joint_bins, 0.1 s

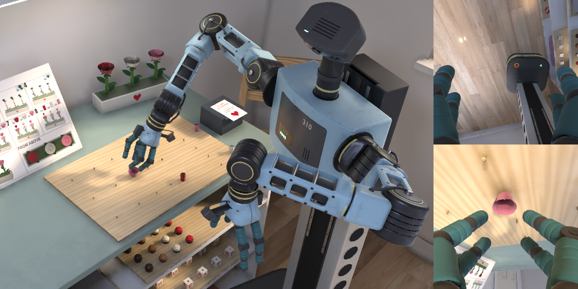R joints 22 96 -48 128 -128 45 144, 434 -371 873, 50 -2 -87, 3 100 0, 38, tips 19 -28 131, 19 27 131, -19 27 131, -19 -27 131. L joints 125 53 -106 103 -67 98 -42, 447 233 1110, 0 0 -100, 0 -100 0, 112, tips 19 66 131, 19 -66 131, -19 -66 131, -19 66 131. Torso joints 690. Base. Camera 960 917 2012, -43 -67 -61, -87 49 8

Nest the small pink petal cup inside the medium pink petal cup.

128 128 128 127 128 127 127 87 128 128 128 128 128 128 128 128 128 128 128 128 128 128 128 128 128 128 128 255 128 128 128 128 128 128 128 128 128 128 128 128 128 128 128 128
